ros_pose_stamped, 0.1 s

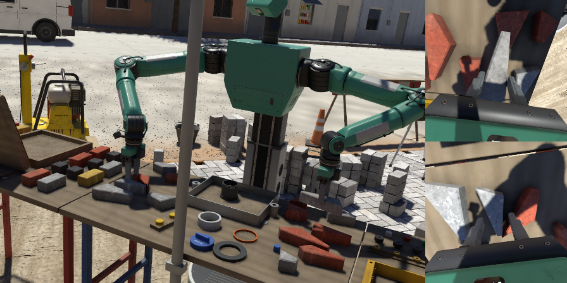R 547 -341 75, 1 0 -100, -100 -7 -1, 50. L 388 393 125, 1 1 -100, -100 6 -1, 46. Base. Camera 1891 611 748, -87 -39 -30, -44 89 9
right_pose: {position: {x: 0.5473, y: -0.3409, z: 0.0746}, orientation: {x: -0.731, y: 0.683, z: -0.004, w: 0.002}}
right_gripper: {position: 0.0502}
left_pose: {position: {x: 0.3882, y: 0.3931, z: 0.1248}, orientation: {x: -0.684, y: 0.729, z: 0.001, w: 0.005}}
left_gripper: {position: 0.0462}
base: {forward: 0.0000, left: 0.0000, turn_left: 0.000}

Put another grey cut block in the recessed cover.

right_pose: {position: {x: 0.5475, y: -0.3411, z: 0.0743}, orientation: {x: -0.731, y: 0.683, z: -0.004, w: 0.003}}
left_pose: {position: {x: 0.3985, y: 0.3282, z: 0.1278}, orientation: {x: -0.650, y: 0.760, z: 0.001, w: 0.004}}
left_gripper: {position: 0.0350}
base: {forward: 0.0000, left: 0.0001, turn_left: 0.000}
